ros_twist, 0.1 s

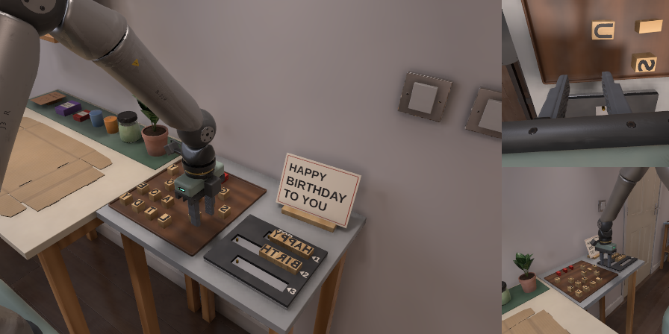R 501 -13 64, 0 -1 -100, 100 1 0, 38. Base. Camera 15 -483 645, 68 48 -56, 58 -81 2

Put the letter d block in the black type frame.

twist: {linear: {x: -0.036, y: 0.235, z: -0.001}, angular: {x: 0.03, y: 0.00, z: 0.04}}
gripper: {position: 0.038}
cmd_vel: {linear: {x: 0.000, y: 0.000}, angular: {z: 0.00}}
